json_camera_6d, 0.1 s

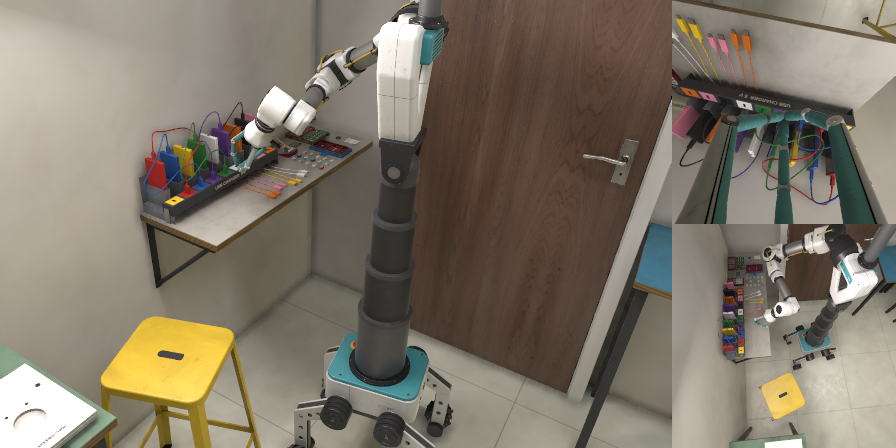R -289 -178 1736, -45 47 76, -77 23 -60, 3, tips 0 -7 199, 6 4 199, -8 4 199. Base. Camera 1737, 4 -85 -52
{"arm": {"position": [-0.289, -0.178, 1.736], "rotation": [0.453, 0.854, -0.257, -0.768, 0.226, -0.599], "gripper": 0.003, "thumb": [0.000, -0.007, 0.199], "index": [0.006, 0.004, 0.199], "middle": [-0.008, 0.004, 0.199]}, "base": [0.000, 0.000, 0.000]}

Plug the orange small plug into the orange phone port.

{"arm": {"position": [-0.244, -0.212, 1.762], "rotation": [0.312, 0.772, -0.553, -0.913, 0.083, -0.399], "gripper": 0.000, "thumb": [0.000, -0.002, 0.199], "index": [0.002, 0.001, 0.199], "middle": [-0.006, 0.003, 0.199]}, "base": [0.000, 0.000, 0.000]}
